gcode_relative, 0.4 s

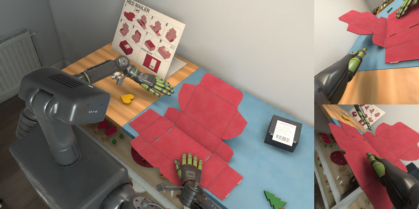R 384 -114 829, 16 18 -97, 81 54 24, 29, tips 55 104 74, 27 144 97, 4 152 104, -18 143 99, -40 124 84. L 611 273 876, 12 -21 -97, -47 85 -24, 29, tips 56 -104 74, 27 -144 97, 5 -153 102, -17 -145 97, -40 -123 85. Base. Camera -141 -454 1893, 51 47 -72, 68 -74 0

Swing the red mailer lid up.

T1 G91 G1 X-9.1 Y16.3 Z49.9 A3.5 B-8.1 C-3.7 S26.0
T1 M100 (middle) -0.7 11.3 -9.5
T1 M100 (ring) 0.5 7.0 -7.3
T2 G91 G1 X-86.9 Y2.2 Z10.4 A-0.6 B-0.6 C-4.4 S29.7
